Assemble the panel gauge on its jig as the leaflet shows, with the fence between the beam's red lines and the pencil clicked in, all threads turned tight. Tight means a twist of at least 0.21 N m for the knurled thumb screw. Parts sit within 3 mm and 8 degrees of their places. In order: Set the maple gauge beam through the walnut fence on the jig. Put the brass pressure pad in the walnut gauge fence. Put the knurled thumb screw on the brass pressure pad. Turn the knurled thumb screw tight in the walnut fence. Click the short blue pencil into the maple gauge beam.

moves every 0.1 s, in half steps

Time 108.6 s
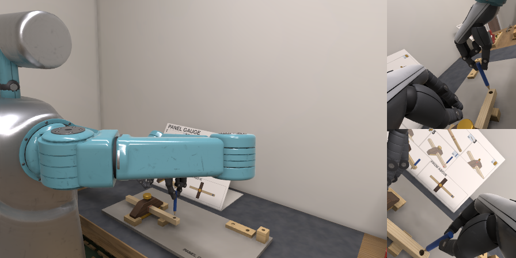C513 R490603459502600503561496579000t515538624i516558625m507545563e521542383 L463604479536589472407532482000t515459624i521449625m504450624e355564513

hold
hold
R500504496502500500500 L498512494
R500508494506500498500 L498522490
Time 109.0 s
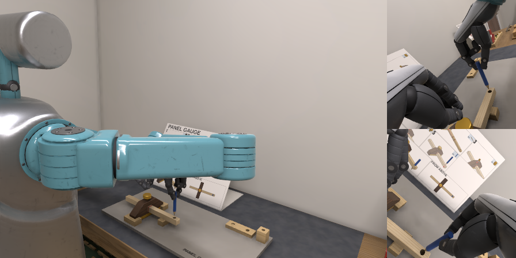C513 R490603458503600504561495579000t515538624i516558625m507545563e522543382 L463606478536589472407532482000t515459624i521449625m504450624e355564513

R500512496 L498524488
R500514498 L498520490
R500514500502500500500 L498516494
R500514500 L500510500e500502498
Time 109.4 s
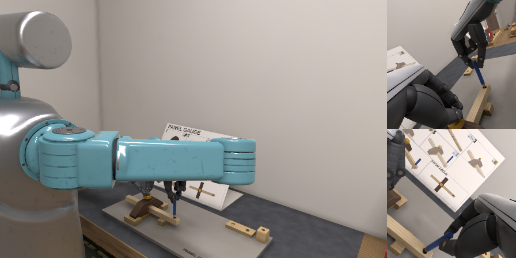C513 R490606458503600506561493579000t515538624i516558625m507545563e522545382 L462609477536589472407532482000t515459624i521449625m504450624e355568511

R500518500 L500508500
R500522500 L500508500
R500524500 L500510500500500500500
R500524500 Lt502486495i499510496m500504499
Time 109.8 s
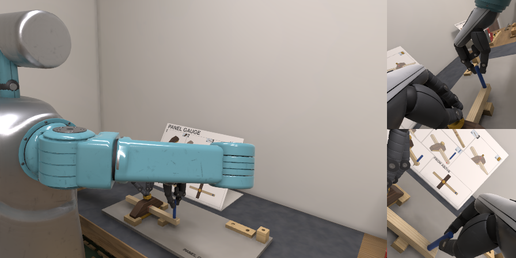C513 R490610458503600507561493579000t515538624i516558625m507545563e521547382 L463610477536589472407532482000t515459624i521449625m504451624e355568511

R500522500 Lt503476490i498517492m500507497
R500520500 Lt504471486i497520490m501509496
R500512500 Lm501508496
hold
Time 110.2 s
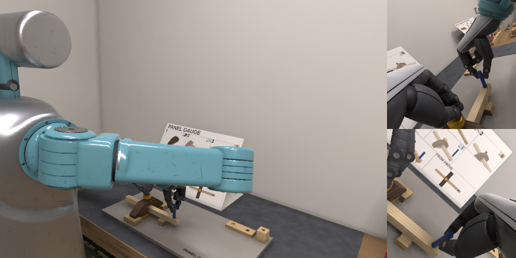C513 R489614458503600507561493579000t515538624i516557625m507545563e521550382 L463610477536589473407533482000t515455623i522450625m505452623e355568511

L498508498t504475487
hold
hold
Lt504479489i497517492m500507497
Rt501506498i501494498 Lt502486493i498512495m499504499
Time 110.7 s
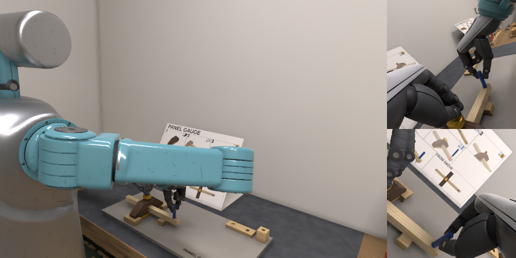C513 R490614458503600507561493579000t515538624i516558625m507545563e521550382 L463610477536589473407533483000t514455623i522450626m505452624e355568511

Rt500502499i500498499 Lt501494497i499507497m499501500
Rt500499500i500501500 Lt500502499i500501499m499498501
Rt500499500i500501500 Lt500503500i498499500
Rt500498500i500502500 Lt500502500i499500500
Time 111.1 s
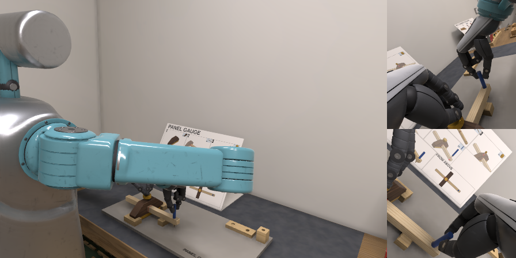C513 R489614458503600507561493579001t515536624i516559625m507545563e521550382 L463610477536589472407533483000t514458622i522449625m504451623e355568511

Rt500498500i500502500
Rt500493500i499506500m500500502
Rt500493500i499506500m500501504
Rt500494500m500499505 Lt500499500
